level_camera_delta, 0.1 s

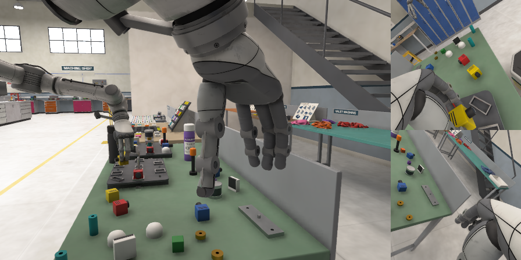R 45 88 282, 0 100 0, 68 0 73, 104, tips 9 -10 133, 25 112 135, 6 113 135, -11 113 131. L -288 245 952, 1 100 0, -50 0 87, 29, tips 15 -26 134, 25 -71 136, 7 -71 135, -11 -47 60. Base. Camera 349, 0 15 99, 100 1 0

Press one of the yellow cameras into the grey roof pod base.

R500500500t500500500i500500500m500500500r500500500 L484509508501518501485t500472491i498515495m499512496r500500500 B500500500
